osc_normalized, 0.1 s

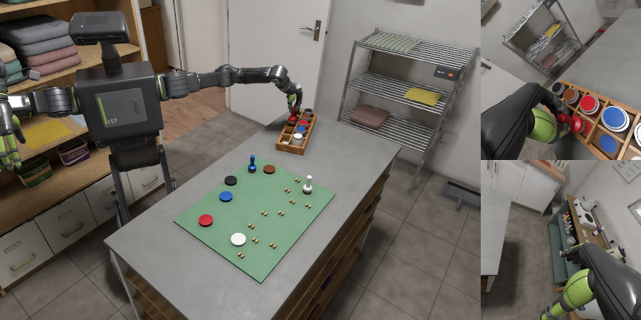R 409 -270 381, 0 0 -100, 100 0 0, 96, tips 15 -12 123, 21 106 124, 4 106 125, -13 107 122, -28 104 102. L 67 749 136, 0 0 -100, 34 -94 0, 9, tips 15 -33 125, 24 -57 126, 6 -58 126, -10 -43 56, -22 -42 51. Base. Camera 1272 53 908, -74 26 -62, 34 94 0

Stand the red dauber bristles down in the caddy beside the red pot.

[0.000, 0.000, 0.000, 0.000, 0.000, 0.000, -1.00, 0.000, 0.000, 0.000, 0.000, 0.000, 0.000, 0.000, 0.000, 0.000, 0.000, 0.000, 0.000, 0.000, 0.000, 0.000, 0.002, -0.002, -0.014, 0.000, 0.000, 0.000, 1.00, 0.000, 0.000, 0.000, 0.000, 0.000, 0.000, 0.000, 0.000, 0.000, 0.000, 0.000, 0.000, 0.000, 0.000, 0.000, 0.000, 0.000, 0.000]
